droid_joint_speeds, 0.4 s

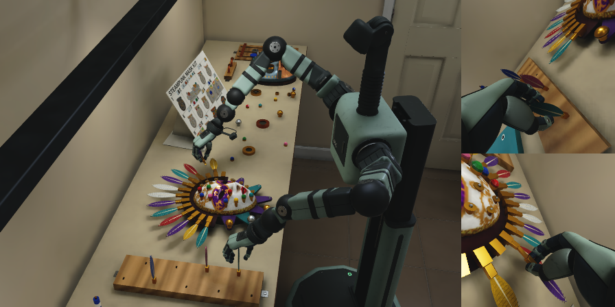R joints 129 29 18 100 9 5 -40, 583 -224 104, 4 2 -100, 96 28 5, 4, tips 13 31 104, 20 48 105, 6 48 105, -8 36 46. L joints 141 57 22 115 28 7 -57, 502 297 116, 1 0 -100, -96 27 -1, 26, tips 12 -20 104, 18 -59 105, 3 -59 105, -10 -59 102. Torso joints 768. Base. Camera 615 1317 1249, -7 -80 -59, -99 10 -1

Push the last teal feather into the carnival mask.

[-0.27, 0.00, -0.01, -0.12, -0.13, 0.11, -0.02, 1.00, 0.003, 0.000, 0.000, 0.000, 0.000, 0.000, 0.000, 0.000, 0.000, 0.000, 0.000, 0.000, 0.00, 0.00, 0.00, 0.00, 0.00, 0.00, 0.00, 0.67, 0.000, 0.000, 0.000, 0.000, 0.000, 0.000, 0.000, 0.000, 0.000, 0.000, 0.000, 0.000, 0.000, 0.000, 0.000, 0.000]
